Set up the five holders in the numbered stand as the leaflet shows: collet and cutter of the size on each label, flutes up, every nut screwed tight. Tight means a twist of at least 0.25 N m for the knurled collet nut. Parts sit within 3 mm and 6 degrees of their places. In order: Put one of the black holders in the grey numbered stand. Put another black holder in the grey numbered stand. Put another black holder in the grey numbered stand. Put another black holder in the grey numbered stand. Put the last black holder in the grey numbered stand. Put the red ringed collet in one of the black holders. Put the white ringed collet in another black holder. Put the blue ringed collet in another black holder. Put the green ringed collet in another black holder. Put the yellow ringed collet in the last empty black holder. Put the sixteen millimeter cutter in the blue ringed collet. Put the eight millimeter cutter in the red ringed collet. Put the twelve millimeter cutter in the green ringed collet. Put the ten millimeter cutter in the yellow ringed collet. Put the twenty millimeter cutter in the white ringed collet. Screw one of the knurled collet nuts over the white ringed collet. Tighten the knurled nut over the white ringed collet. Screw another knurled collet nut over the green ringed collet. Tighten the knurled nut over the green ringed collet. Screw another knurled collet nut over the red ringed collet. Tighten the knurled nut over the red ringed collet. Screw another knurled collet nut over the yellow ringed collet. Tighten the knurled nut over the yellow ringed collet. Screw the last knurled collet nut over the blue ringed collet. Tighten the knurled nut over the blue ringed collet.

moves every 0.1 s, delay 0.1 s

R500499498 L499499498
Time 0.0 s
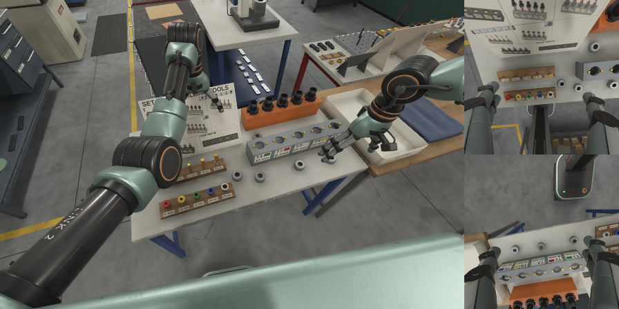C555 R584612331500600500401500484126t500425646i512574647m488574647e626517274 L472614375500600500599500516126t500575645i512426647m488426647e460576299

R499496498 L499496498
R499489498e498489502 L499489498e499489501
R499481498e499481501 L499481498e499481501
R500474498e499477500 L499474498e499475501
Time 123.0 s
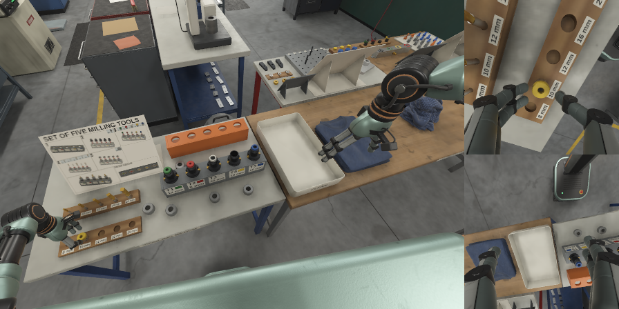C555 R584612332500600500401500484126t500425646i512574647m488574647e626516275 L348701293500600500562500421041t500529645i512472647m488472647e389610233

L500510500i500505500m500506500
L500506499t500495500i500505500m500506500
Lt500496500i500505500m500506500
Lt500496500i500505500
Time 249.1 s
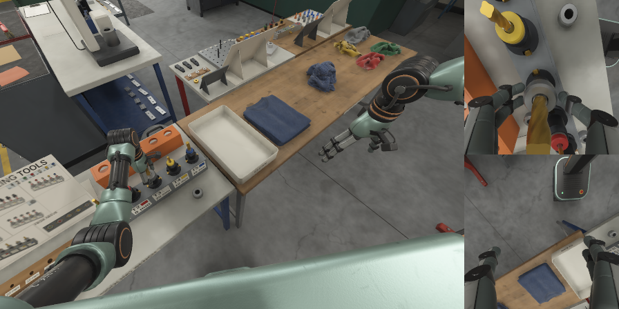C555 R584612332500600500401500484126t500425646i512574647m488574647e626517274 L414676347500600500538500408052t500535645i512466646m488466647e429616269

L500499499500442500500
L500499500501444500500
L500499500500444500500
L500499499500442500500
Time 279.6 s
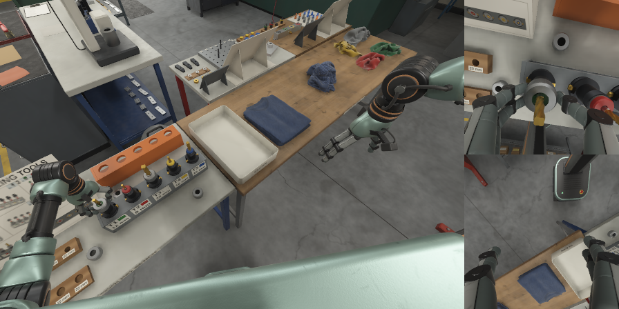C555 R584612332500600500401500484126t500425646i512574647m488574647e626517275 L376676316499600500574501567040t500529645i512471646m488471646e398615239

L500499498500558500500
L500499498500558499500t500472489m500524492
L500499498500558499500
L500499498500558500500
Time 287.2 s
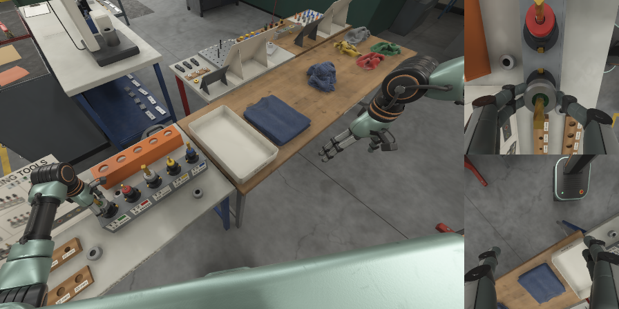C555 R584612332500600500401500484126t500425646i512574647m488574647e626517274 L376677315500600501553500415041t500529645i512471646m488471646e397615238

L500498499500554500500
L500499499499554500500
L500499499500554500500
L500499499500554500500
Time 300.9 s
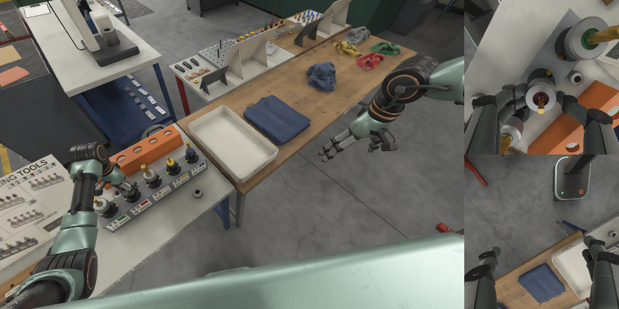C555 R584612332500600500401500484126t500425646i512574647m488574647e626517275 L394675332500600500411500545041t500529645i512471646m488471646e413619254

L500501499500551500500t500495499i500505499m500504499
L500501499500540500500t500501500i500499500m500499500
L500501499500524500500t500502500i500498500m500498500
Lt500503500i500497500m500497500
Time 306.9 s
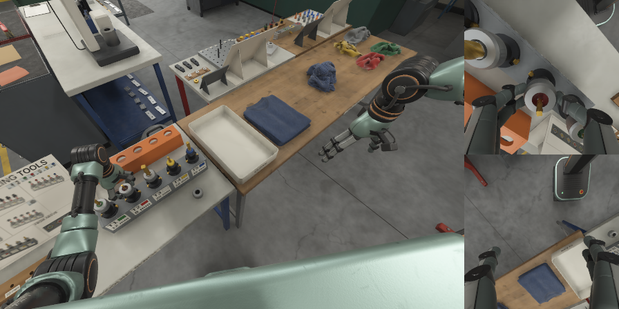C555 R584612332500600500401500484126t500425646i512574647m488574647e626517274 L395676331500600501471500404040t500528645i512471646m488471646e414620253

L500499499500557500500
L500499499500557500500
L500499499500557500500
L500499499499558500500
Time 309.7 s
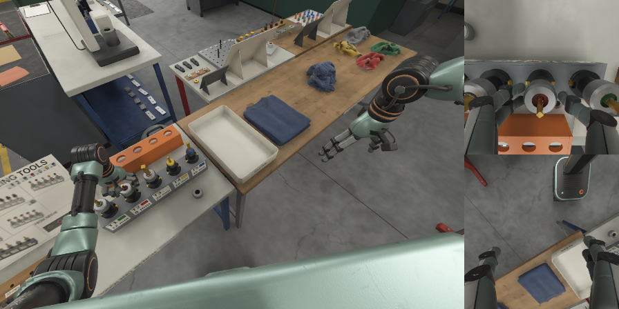C555 R584612332500600500401500484126t500425646i512574647m488574647e626517274 L394676331500600500428500431051t500535645i512467646m488466646e413619253

L501500499500443500500
L501500499501443500500
L500499499501443500500
L500499499500443500500
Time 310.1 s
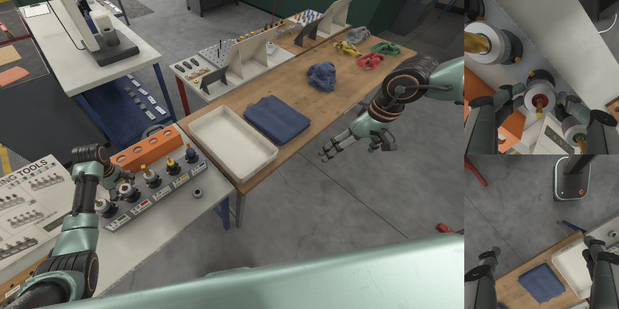C555 R584612332500600500401500484126t500425646i512574647m488574647e626517274 L395676331500600500502500400051t500535645i512467646m488466646e414619253

L500499499500443500500
L501499499500443500500
L501499499500442500500
L500499500500442500500
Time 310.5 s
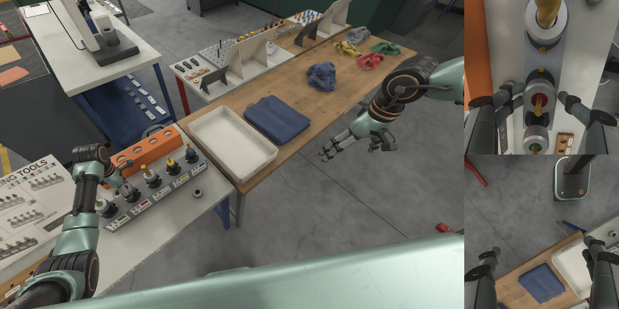C555 R584612332500600500401500484126t500425646i512574647m488574647e626517274 L395676331500600500574500433051t500535645i512467646m488466646e414620254

L500499500500442500500i500499500
L500499500501443500500
L500499499501443500500
L499500499500442500500
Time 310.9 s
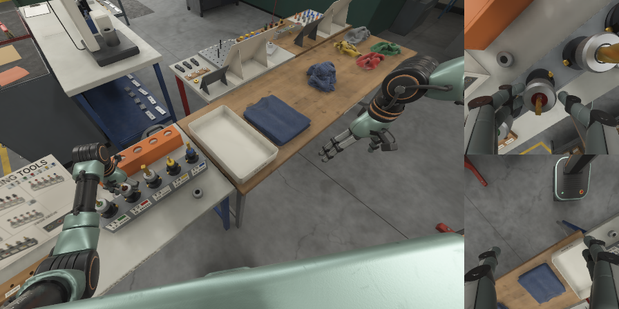C555 R584612332500600500401500484126t500425646i512574647m488574647e626517274 L395676331500600500598500519051t500535645i512466646m488466646e414619254

L499499499500442500500
L499499500500442500500
L499499500500442500500
L499499500500444500500t500496500i500504500m500504500
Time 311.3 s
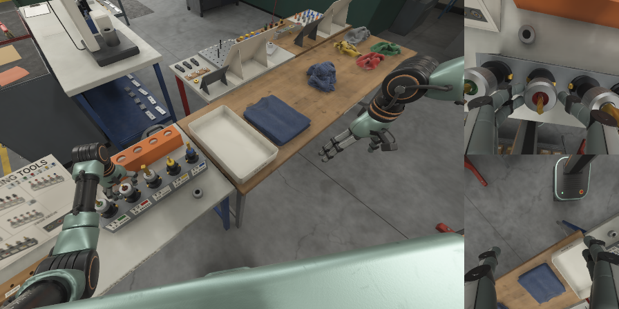C555 R584612332500600500401500484126t500425646i512574647m488574647e626517274 L395676332500600500552500586051t500535645i512466646m488466646e414619254

L499499499500451500500m500505500
L499499499500459500500t500496500i500505500m500505500
L499499499500476500500t500496500i500499500m500505500
L499499499500493500500t500488497i500508498m500509498
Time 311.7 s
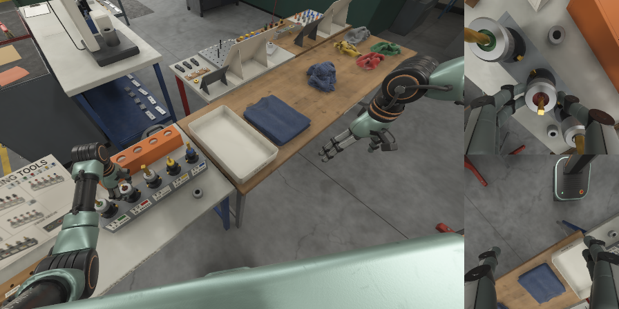C555 R584612332500600500401500484126t500425646i512574647m488574647e626517274 L395676332500600500500500600045t500532645i512469646m488470647e414619254

L500499499500514500500t500475492i500518496m500518495
L500500499500531500500t500466485i500527492m500527491
L500499498500545500500
L501499498500553500500t500467486i500527492m500527491
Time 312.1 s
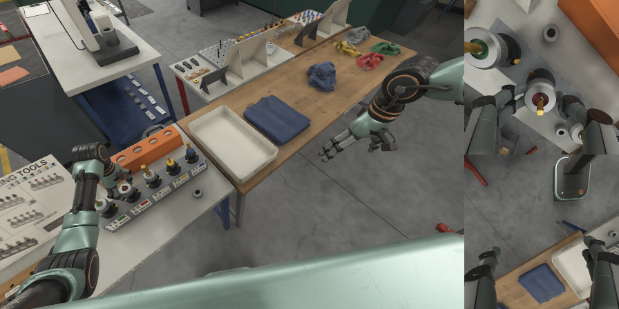C555 R584612332500600500401500484126t500425646i512574647m488574647e626517274 L395676332500600499525500597040t500528645i512471646m488471646e414619255

L500499498501557500500t500468487i500526492
L500499498501557500500t500469487m500526491
L500499498500557500500t500470488i500525493m500525492
L500499498500557500500i500524493
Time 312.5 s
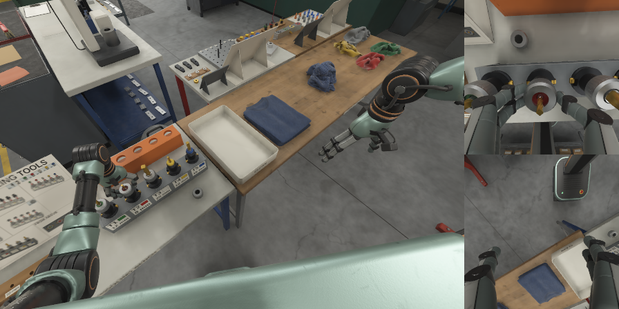C555 R584612332500600500401500484126t500425646i512574647m488574647e626517274 L395676332500600500588500548040t500528645i512471646m488471646e414619254

L500499498500557499500
L500499498500557499500t500471488
L500499498500558500500
L500499498500557500500
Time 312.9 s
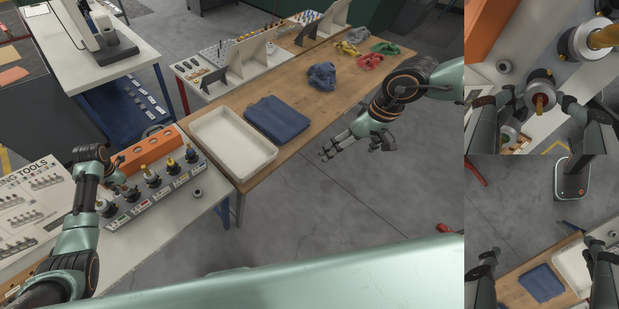C555 R584612332500600500401500484126t500425646i512574647m488574647e626517274 L395676331500600500595500468040t500528645i512471646m488471646e414619254

L500499498500557500500
L500499498500558499500
L500499498500557499500
L500499498499557500500
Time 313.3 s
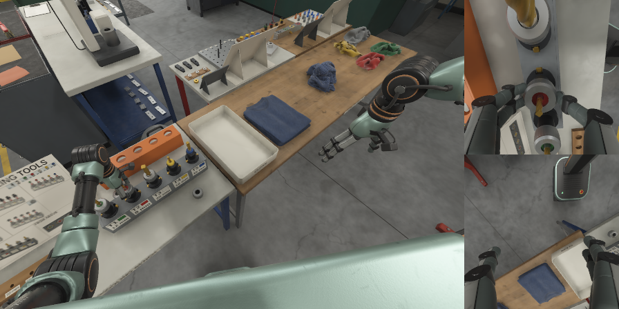C555 R584612332500600500401500484126t500425646i512574647m488574647e626517274 L395676331500600500542500409040t500528645i512471646m488471646e414620253

L500499498499558500500
L500499499500557500500
L500499499500558500500
L500499498500557500500
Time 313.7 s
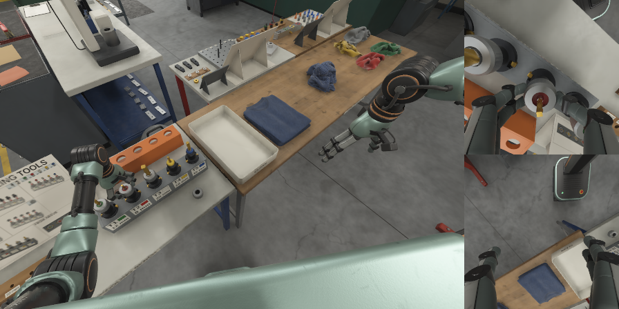C555 R584612332500600500401500484126t500425646i512574647m488574647e626517274 L394676331500600501452501412040t500528645i512471646m488471646e413619253

L500499499499558500500
L500499499499557500500
L501499499500559500500
L501499498500557500500
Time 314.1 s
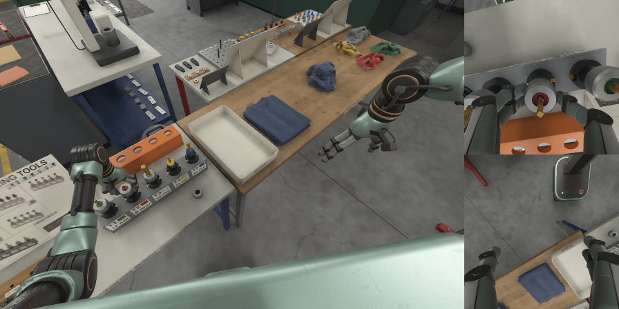C555 R584612332500600500401500484126t500425646i512574647m488574647e626517274 L394676331500600500406500466040t500528645i512471646m488471646e413619253

L501499498500557501500
L501499499500558501500
L501499498500559500500
L501499498500556500500t500478493i500518496m500518495
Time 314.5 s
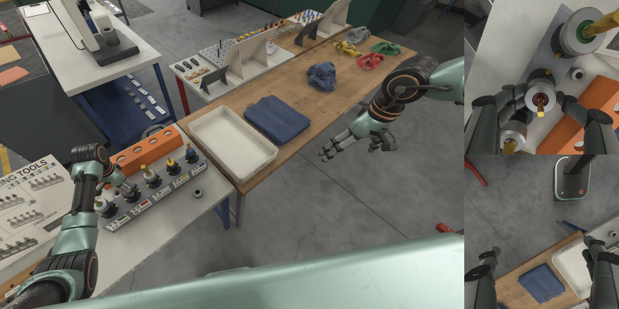C555 R584612332500600500401500484126t500425646i512574647m488574647e626517274 L394676332500600500411500546040t500529645i512471646m488472646e413619254

L500499498500550500500t500492498i500506499m500506499
L500499498500541501500t500501500i500499500m500499500
L500499499500524501500t500502500i500498500m500498500
L500499499500509500500t500502500i500497500m500497500
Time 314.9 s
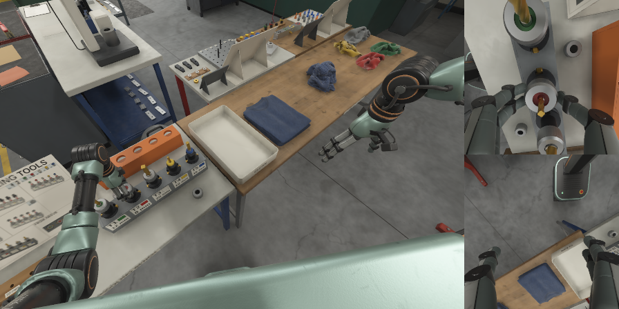C555 R584612332500600500401500484126t500425646i512574647m488574647e626517274 L394676332500600500460500592045t500532645i512469646m488470647e414619254

Lt500502500i500497500m500497500
L499500499
L499500499500497500500i500499500
L499499499500485500500t500501500m500499500
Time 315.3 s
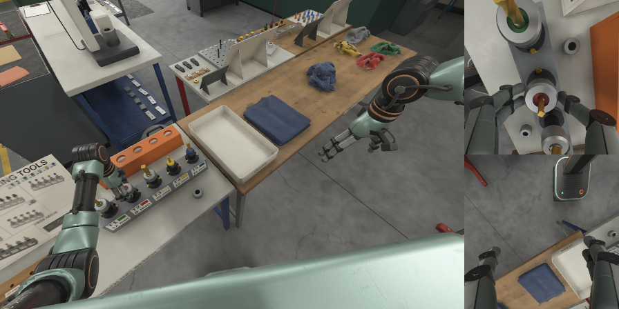C555 R584612332500600500401500484126t500425646i512574647m488574647e626517274 L395676332500600500461501592049t500533645i512467646m488468647e414619254

L499499498501469500500t500501500m500499500
L499499498501455500500t500501500i500499500
L499499498500448500500t500501500m500499500
L499499498500443500500
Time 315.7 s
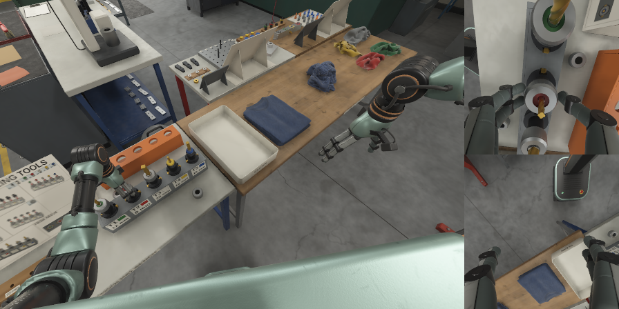C555 R584612332500600500401500484126t500425646i512574647m488574647e626517274 L394676332500600500422500563050t500534645i512467646m488467647e413619254

L500499498500443500500
L500499498500442500500
L500499498500442500500
L500499498500442500500
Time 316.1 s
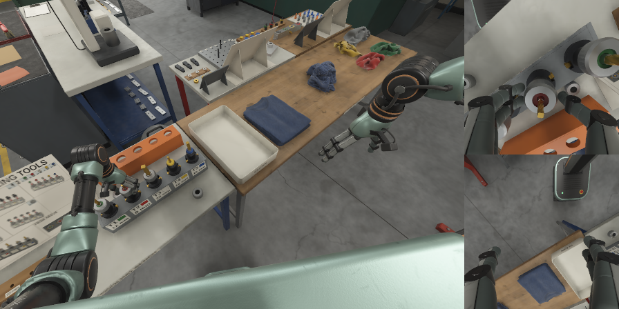C555 R584612332500600500401500484126t500425646i512574647m488574647e626517274 L394676331500600500401500486051t500534645i512466646m488466646e413619254

L500499498500443500500
L500499498500442500500
L501500499500443500500
L501500499500443500500
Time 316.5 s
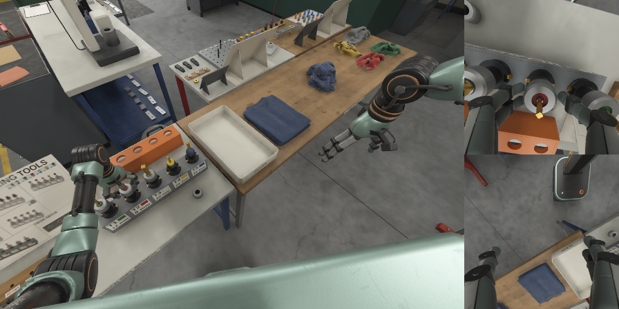C555 R584612332500600500401500484126t500425646i512574647m488574647e626517274 L394676331500600500452500412051t500534645i512466646m488466646e414619253

L501499499501442500500
L500499499501443500500
L500499499500444500500
L500499499500442500500
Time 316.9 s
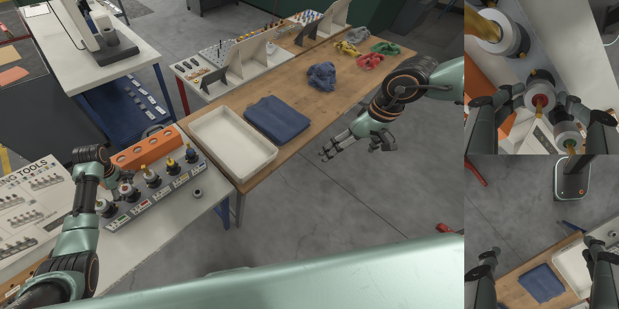C555 R584612332500600500401500484126t500425646i512574647m488574647e626517274 L395676331500600500521500402051t500534645i512466646m488466646e414620253

L501499499500442500500
L501499499501442500500
L500499500501442500500
L500499500500443500500
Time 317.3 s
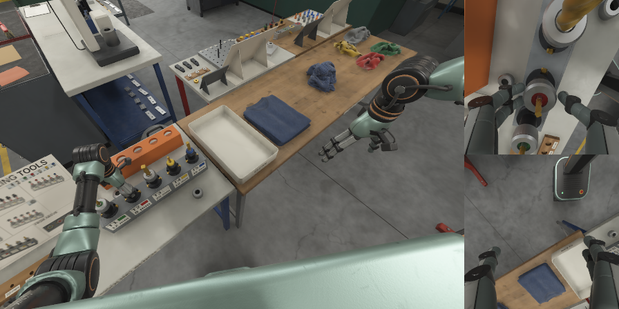C555 R584612332500600500401500484126t500425646i512574647m488574647e626517274 L395676331500600500591500459051t500534645i512466646m488466646e414620253

L499499500500442500500
L500499500500442500500
L499500499500442500500
L499499499501444500500
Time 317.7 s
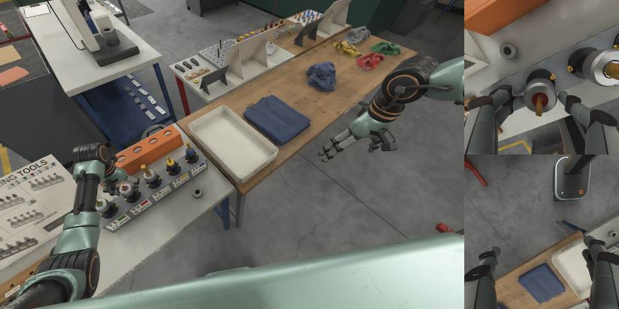C555 R584612332500600500401500484126t500425646i512574647m488574647e626517274 L395676332500600499596500529051t500534645i512466646m488466646e414619254

L499499499501442500500
L499499499500442500500
L499500499500443500500t500496500i500504500m500504500
L499499500500450500500i500505500m500505500
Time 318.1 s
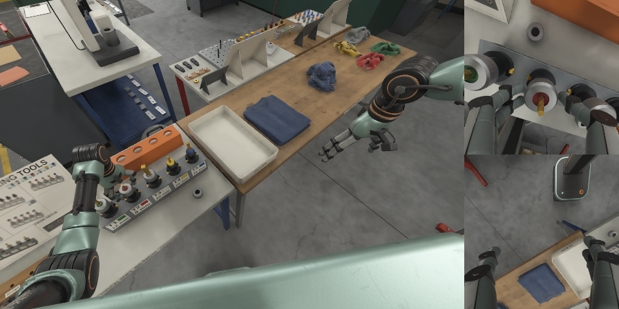C555 R584612332500600500401500484126t500425646i512574647m488574647e626517274 L395676332500600500543500590051t500534645i512466646m488466646e414619254

L499499499500460500500t500496500m500505500
L499499499500475500500t500499500i500500501m500505500
L500499499500493500500t500488497i500508498m500509498
L500499499500514500500t500475492i500519495m500519495
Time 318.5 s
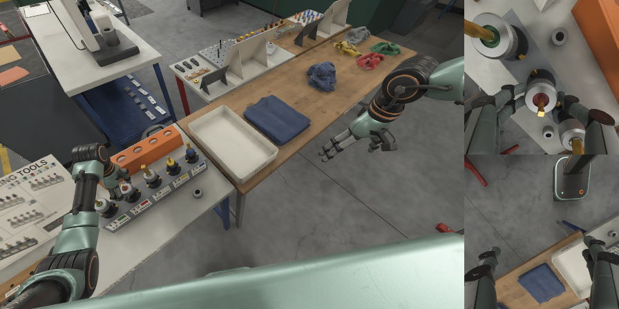C555 R584612332500600500401500484126t500425646i512574647m488574647e626517274 L395676332500600500496500600045t500532645i512469647m488470647e414619254

L500499499500531500500t500466486i500527491m500527491
L501499499500544500500i500525492
L501499498500551500500t500467486i500527492m500527491
L501499498500555500500t500468487i500526492
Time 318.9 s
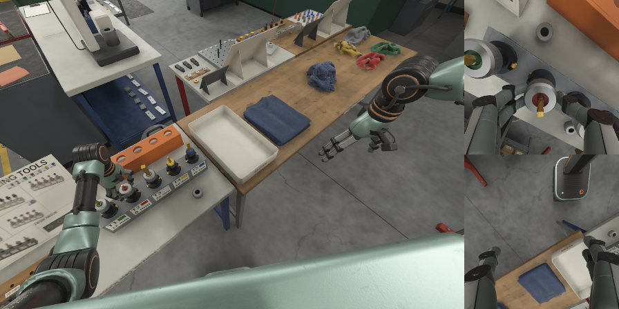C555 R584612332500600500401500484126t500425646i512574647m488574647e626517274 L395676332500600499542501591040t500529644i512471646m488471646e414619254

L501499498500555500500t500469487i500525492m500526491
L501499498500555499500
L500499498500554499500t500470488m500525492
L500499498500554500500i500524493
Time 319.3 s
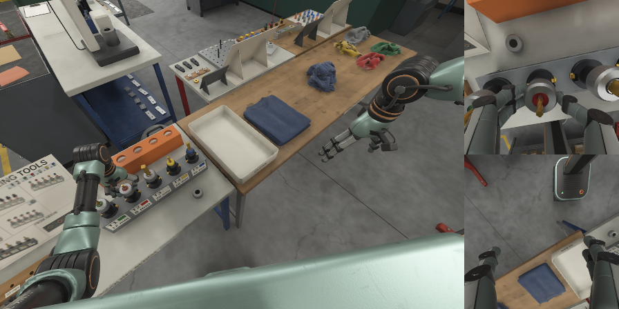C555 R584612332500600500401500484126t500425646i512574647m488574647e626517274 L395676331500600499594500533040t500529644i512471646m488471646e414619254

L500499498501554500500
L500499498500555500500
L500499498500555499500
L500499498500555499500
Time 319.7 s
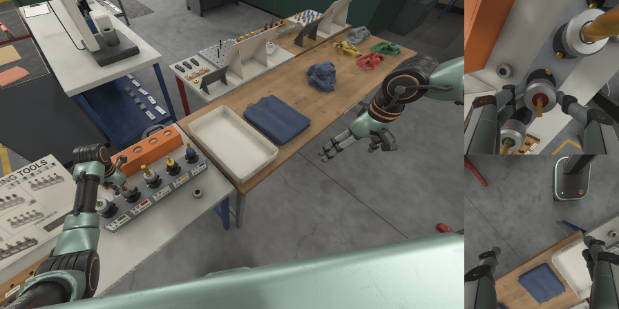C555 R584612332500600500401500484126t500425646i512574647m488574647e626517274 L395676331499600500590501457040t500529644i512471646m488471646e414620254

L500499498500554500500
L500499498500554500500
L500499498500556500500t500471489
L499499498500555500500
